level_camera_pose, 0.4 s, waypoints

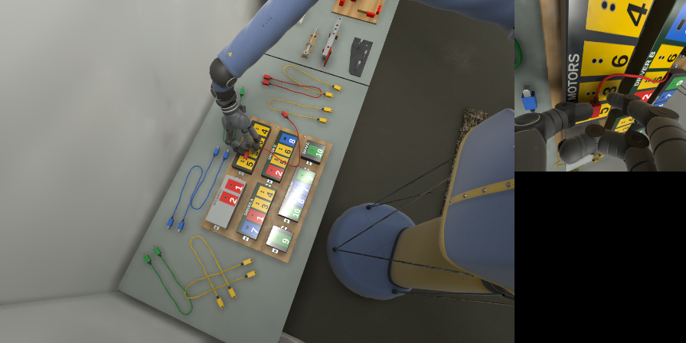R -94 1083 447, 26 80 -53, 88 -42 -21, 0, tips 0 -21 166, 15 18 178, -15 -26 118. Base. Camera 2005, -5 95 32, 100 5 0
R477771362526580447588458479000t500500500i500500500m500500500 B500500500

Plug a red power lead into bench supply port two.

R476772362m500501500
